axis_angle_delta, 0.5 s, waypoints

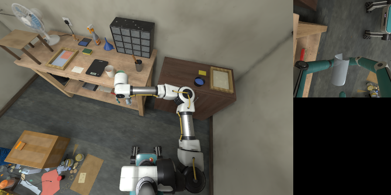R 519 144 966, 0 0 -100, -87 49 0, 48, tips 0 -7 200, 6 4 200, -66 39 200. Base. Head 0 62. Camera 143 -2 1768, 46 0 -89, 0 -100 0

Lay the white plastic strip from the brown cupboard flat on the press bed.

position: 0.0 0.1 0.0; rotation: 0.97 -0.11 -0.20 0.2; gripper: 4.6; thumb: 0.0 0.1 0.0; index: -0.2 -0.2 0.0; middle: 0.0 -0.1 0.0
base: -9.7 5.2 8.4
head: 0.1 0.0
